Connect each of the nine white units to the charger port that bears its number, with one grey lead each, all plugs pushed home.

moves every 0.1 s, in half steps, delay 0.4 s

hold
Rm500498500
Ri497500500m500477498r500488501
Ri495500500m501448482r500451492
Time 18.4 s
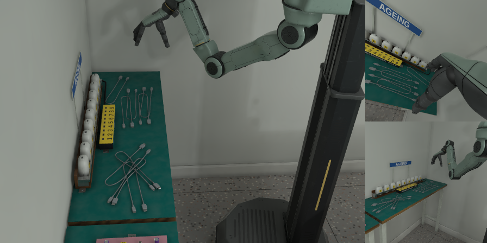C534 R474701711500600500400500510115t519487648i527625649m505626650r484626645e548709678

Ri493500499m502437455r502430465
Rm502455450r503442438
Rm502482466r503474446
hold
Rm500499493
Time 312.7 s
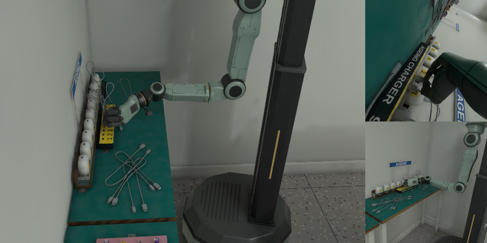C534 R425756637403523503496500400000t522546629i526564631m508554575r486552567e566735678

Rt501504498m500500501r500500501
hold
hold
hold
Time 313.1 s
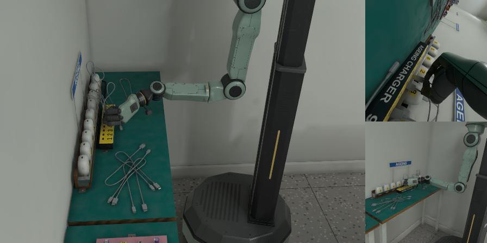C534 R426755637403523503496500400000t522546629i525564631m508554575r486552567e566735678

R500498500497498496500
R500498500493498493500
R500502502
R500508500
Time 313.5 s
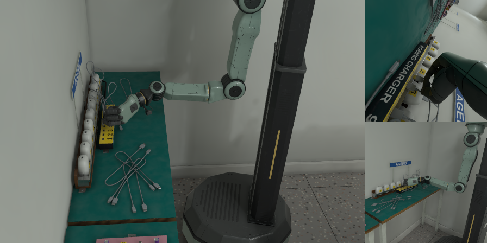C534 R426755637403523503496500400000t522546629i525564631m508554576r486552568e566735678

R500510500
R500510500
R500510500
R502512500t501505497i501495497
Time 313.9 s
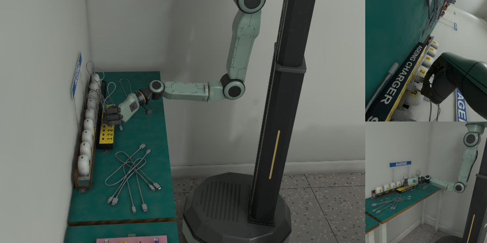C534 R426756637404526502497497400000t522546629i525564631m508554576r486552568e565735678

R500514500t501506497i501494497
Rt501507496i501493496
Rt501508496
Ri502491495m500500499r500500499
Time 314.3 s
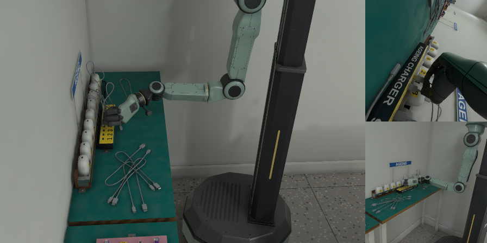C534 R426757638403526502497496400000t522546629i525564631m508554576r486552568e565735678

Rt501509495
hold
R500512500
R500502500
R500492500
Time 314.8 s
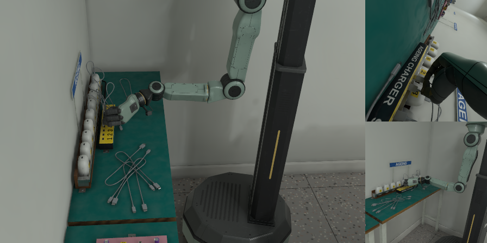C534 R426757638403526502497496400000t522546629i525564631m508554576r486552567e565735678

R498480500
R500472500t501506497i501493496
R502472500t500504498i500495497
R500474500m500500501r500500501
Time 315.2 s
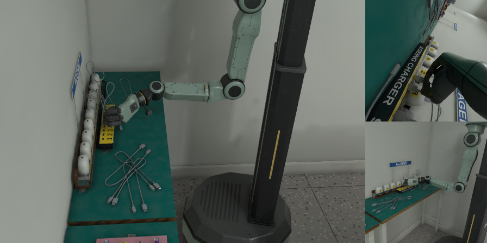C534 R425756638404527502497497400000t522547629i525564631m508554575r486552567e565735678

R500474498t501504498
R500474500
R500474500498500500500
R500474500
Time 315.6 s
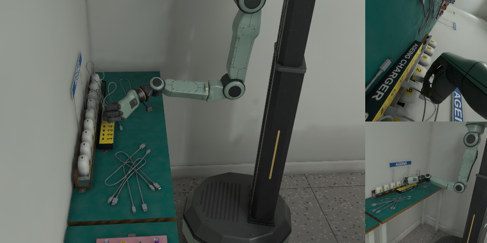C534 R426750638404526502497497400000t522546629i525564631m508554576r486552567e565735678

R500476500
R498480500
R498486500
R500492500
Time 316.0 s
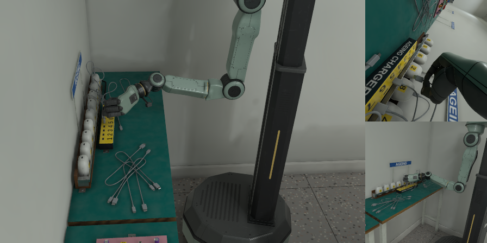C534 R426744637404527501497496400000t522546629i525564631m508554576r486552568e565735678

hold
hold
hold
hold
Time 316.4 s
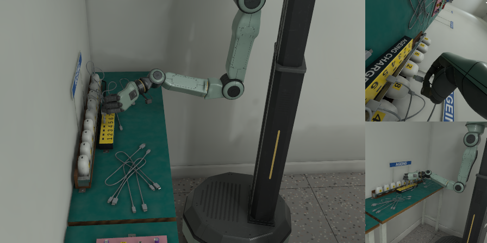C534 R425741638404526502497496400000t522546629i525564631m508554576r486552568e564735678

hold
R500516500500502502500
R500534500501502504500
R500550498501502504500
R500556500499502504500
R500546500
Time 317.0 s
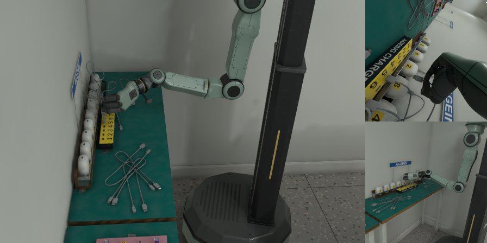C534 R425742637403526502497496400000t522546629i525564631m508554576r486552568e565735678

R500530502i501495497
R500520500t500505497i501494496
R500514500t500504498i501495497
R500510500
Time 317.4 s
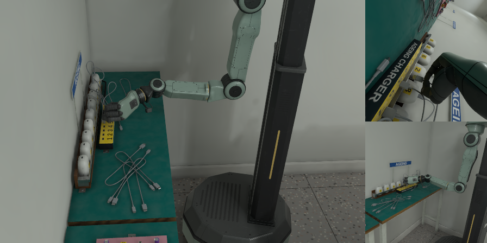C534 R425753637403523503496495400000t522546629i525564631m508554576r486552568e566735678

R500510500
R502510500
R502512500t501505498
Ri501494496
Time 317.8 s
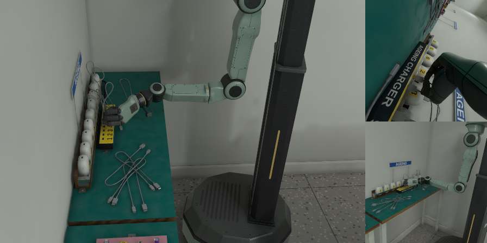C534 R425756637403523503496495400000t522546629i525564631m508554576r486552568e566735678

Rt502506497i502493496
Rt502507496i502492495
R500514500t502508496i502491495r500500499
R500514500m500500499
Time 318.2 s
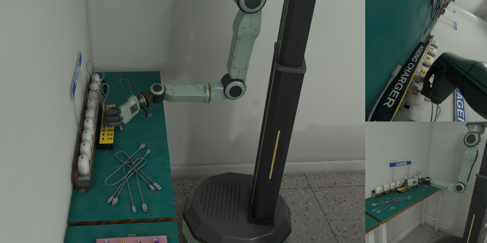C534 R426757637403523503496495400000t521547628i525564631m508554576r486552568e566735678

hold
hold
R500508500
R500504500
R500498500
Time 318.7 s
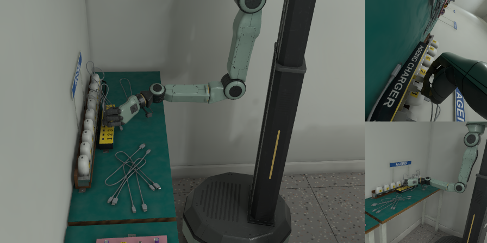C534 R425757637403523503496495400000t522547628i526564631m508554576r486552567e566735678

R500492500
R500492500t502507496i501492495
R500494500t501505498i500495497
Rt501504498
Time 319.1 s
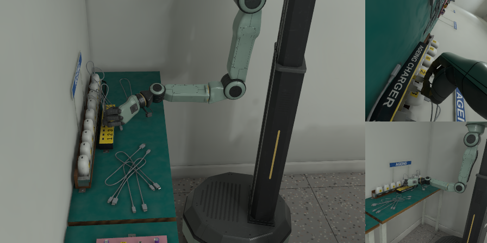C534 R425756637403523503496495400000t522546629i526564631m508554575r486552567e566735678

Rm500500501r500500501
hold
hold
hold
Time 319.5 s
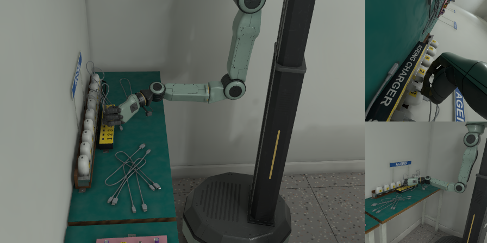C534 R425755637403523503496495400000t522547629i525564631m508554575r486552567e566735678

R500500500506498501500
R502500502510498503500
R500502502506498503500
R500506500
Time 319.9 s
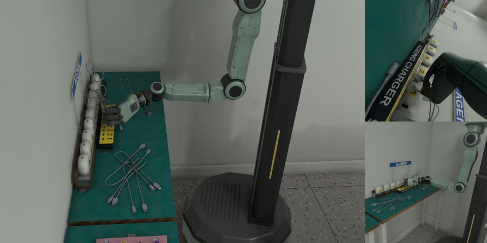C534 R425755637403523503496495400000t522546629i525564631m508554576r486552568e566735678

R500510500
R500512500
R500512500
R502512500t501505498
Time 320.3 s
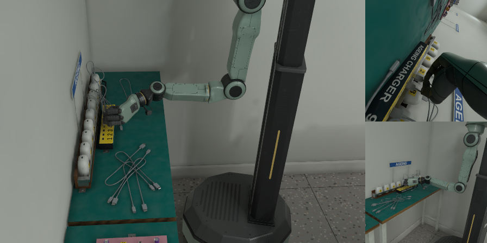C534 R426756638402521503497500400000t522546629i525564631m508554576r486552568e566735678

R502510500t501506497i501494496
R500508500t501507497i501493496
Ri502492495
R500508500t502509496i502491495r500500499
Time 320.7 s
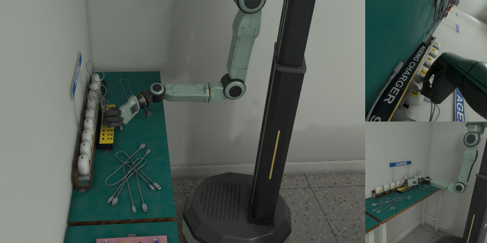C534 R426757638402521503497500400000t522546629i525564631m508554576r486552568e566735678

Rm500500499
hold
Rt502511494i502488493
R498514502t503517490i503483489m500500501r500500501
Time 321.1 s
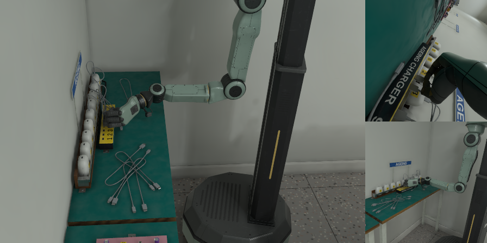C534 R426758637402521503497500400000t522547629i525564631m508554576r486552568e566735678

R498520502t503518489i504482488
R498522502
R498522502
R498524500m500500499r500500499
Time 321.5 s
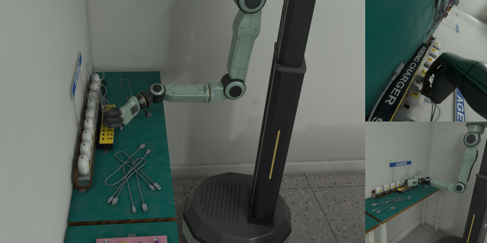C534 R426758637402521503497500400000t522547629i525564632m508554575r486552567e566735678

R500526500
R500528500
hold
hold
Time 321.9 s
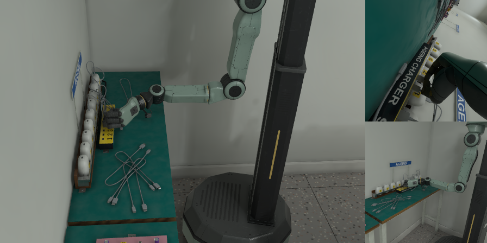C534 R425759638402521503497499400000t521547629i525564632m508554576r486552568e565735678

R500518498
R500510498
R500504498t503513492i503487491m500499503r500499503
R500500498t501506497i501495496m500498509r500499506
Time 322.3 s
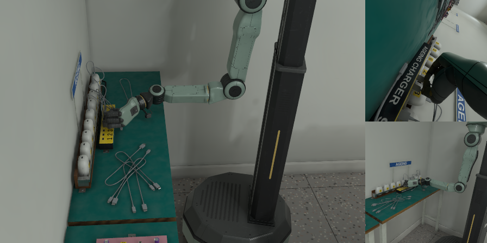C534 R425759638402520503497499400000t521547629i525564632m508554575r486551567e565735678

R498498498t501497500i500505499m500499508r500497511
Rt500493500i499510499
R500498500t500491500i499511500m500500503r500499506
Rt500494500i499506500
